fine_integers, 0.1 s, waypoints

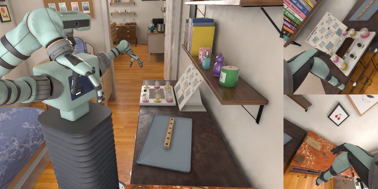R 451 -330 494, 0 0 -100, 100 0 0, 81, tips 13 -10 103, 18 89 104, 3 90 105. L -9 701 223, 1 0 -100, -97 -22 -1, 81, tips 13 10 103, 18 -87 105, 3 -90 106. Base. Camera 810 -661 713, -44 79 -43, 88 48 -2
45147,-32959,49381,-22179,-22217,25,8060,1259,-1035,10330,1784,8898,10428,338,8962,10528,-900,70077,22304,-24510,19540,-64,8060,1262,1043,10327,1754,-8660,10506,306,-8992,10557,0,0,0

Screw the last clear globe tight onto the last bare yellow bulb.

done
